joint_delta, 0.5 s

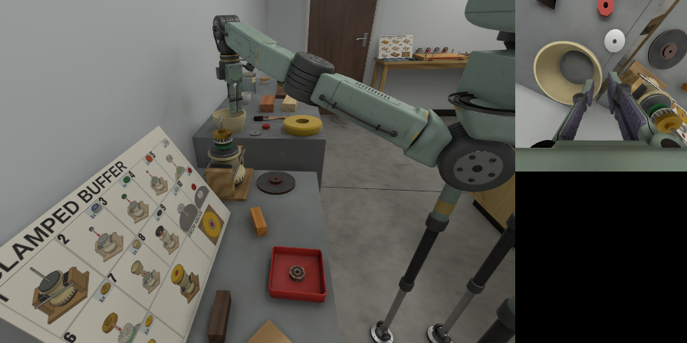R joints 23 110 93 34 77 106 94, 738 -435 208, 0 1 -100, -48 88 1, 22. Torso joints 612. Camera 620 438 470, 4 -85 -52, -100 -3 -4

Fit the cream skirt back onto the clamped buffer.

R471482497560499472471500
